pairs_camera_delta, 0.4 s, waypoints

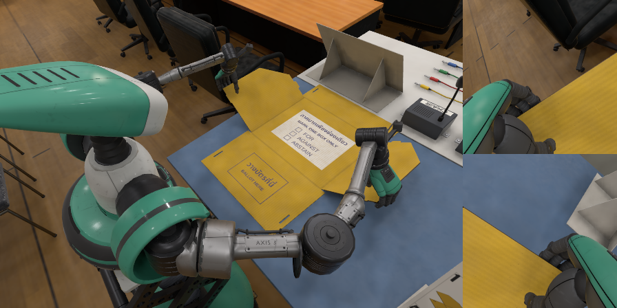R 439 109 848, 3 45 89, 62 69 -37, 33, tips 15 23 125, 21 75 126, 4 67 126, -12 68 122, -28 80 109. L 9 -290 1251, 31 70 65, 55 43 -72, 35, tips 16 -23 125, 21 -78 125, 4 -68 126, -13 -71 121, -28 -90 109. Base. Camera 909, -12 -63 -76

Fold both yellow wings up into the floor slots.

R: position x=-27 y=-45 z=-5 rotation rx=-0.2 ry=+0.3 rz=-0.2 grip=-7 thumb thumb_x=+0 thumb_y=+8 thumb_z=+0 index index_x=+0 index_y=+0 index_z=+0 middle middle_x=+0 middle_y=+0 middle_z=+0 ring ring_x=+0 ring_y=+1 ring_z=+0 little little_x=+0 little_y=+0 little_z=+0 | L: position x=+19 y=+0 z=-49 rotation rx=+0.1 ry=-0.4 rz=+0.3 grip=-6 thumb thumb_x=-1 thumb_y=-6 thumb_z=+0 index index_x=+0 index_y=+0 index_z=+0 middle middle_x=+0 middle_y=+1 middle_z=+0 ring ring_x=+0 ring_y=-1 ring_z=+1 little little_x=+0 little_y=+0 little_z=+0
